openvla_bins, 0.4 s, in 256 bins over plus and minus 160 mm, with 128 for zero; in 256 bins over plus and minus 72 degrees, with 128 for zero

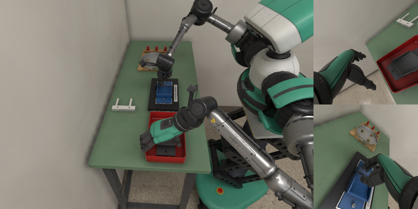R 24 -118 990, -2 71 70, 5 -70 71, 21, tips 15 28 125, 24 65 126, 6 65 126, -10 40 66, -21 39 59. L 18 129 616, 1 71 70, 100 5 -7, 96, tips 15 10 124, 21 -102 125, 4 -104 125, -12 -104 121, -28 -102 104. Base. Camera 695, -2 -71 -71

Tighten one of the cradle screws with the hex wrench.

128 130 130 128 129 129 42 128 132 127 128 126 127 128 127 127 128 128 128 128 128 128 128 128 128 128 128 128 255 128 128 128 128 128 128 128 128 128 128 128 128 128 128 128 128 128 128
